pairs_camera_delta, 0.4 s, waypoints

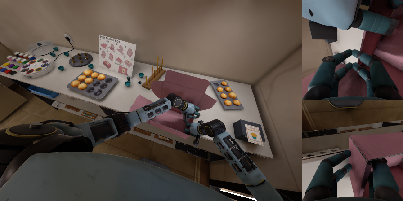R 249 199 664, -16 33 93, -90 -45 0, 4, tips 19 -10 130, 19 10 128, -19 11 130, -19 -9 129. L 288 91 651, 75 41 52, -64 26 72, 0, tips 19 5 130, 19 -7 131, -19 -6 131, -19 6 131. Base. Head 18 55. Camera 693, 0 -57 -82

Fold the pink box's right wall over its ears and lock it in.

R: position x=-1 y=+2 z=+2 rotation rx=-0.2 ry=+0.0 rz=-0.1 grip=-4 thumb thumb_x=+0 thumb_y=+2 thumb_z=-1 index index_x=+0 index_y=-6 index_z=-2 middle middle_x=+0 middle_y=-4 middle_z=-1 ring ring_x=+0 ring_y=+5 ring_z=-1 | L: position x=-5 y=+11 z=+19 rotation rx=+0.0 ry=-0.2 rz=+0.1 thumb thumb_x=+0 thumb_y=-15 thumb_z=-9 index index_x=+0 index_y=+25 index_z=-16 middle middle_x=+0 middle_y=+25 middle_z=-17 ring ring_x=+0 ring_y=-25 ring_z=-17 | base forward=+0 left=+0 turn_left=+0.0
